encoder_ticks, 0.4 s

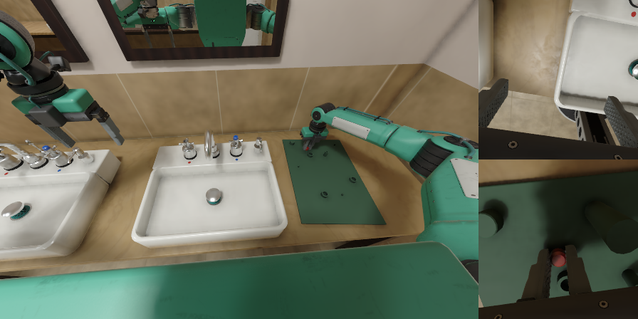R joints 73 48 -88 73 82 -77 25, 679 -403 27, 0 -1 -100, 0 -100 1, 18. L joints 102 68 -77 121 -73 108 -123, 446 332 351, 0 1 -100, 0 -100 -1, 110. Torso joints 641. Base. Camera 132 -6 627, 63 -5 -77, -8 -100 0
2883,2599,1051,2876,2978,1172,2333,18,3209,2821,1173,3430,1216,3279,644,110,641,0,0,2048

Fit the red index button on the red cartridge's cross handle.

2893,2605,1057,2887,2980,1157,2336,0,3209,2822,1173,3430,1216,3279,644,110,641,0,0,2048
